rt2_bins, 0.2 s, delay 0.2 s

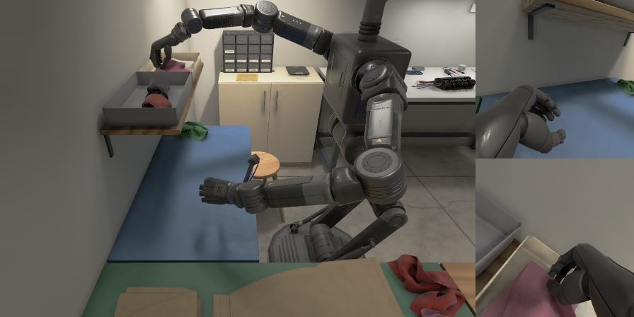R 737 -177 1193, 20 0 -98, 98 -1 20, 0, tips 16 42 122, 21 56 125, 4 55 124, -12 52 122, -28 54 110. L 494 280 931, 6 -73 -68, -97 10 -20, 23, tips 15 -28 124, 21 -65 125, 4 -66 125, -13 -66 121, -28 -68 109. Base. Camera 431 1033 1538, -1 -84 -55, -100 1 0

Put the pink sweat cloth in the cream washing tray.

0 129 128 127 128 130 127 254 128 126 129 128 129 129 128 128 128 128 128 128 128 128 128 128 128 128 128 128 128 195 128 128 128 128 128 128 128 128 128 128 128 128 128 128 128 128 128 128
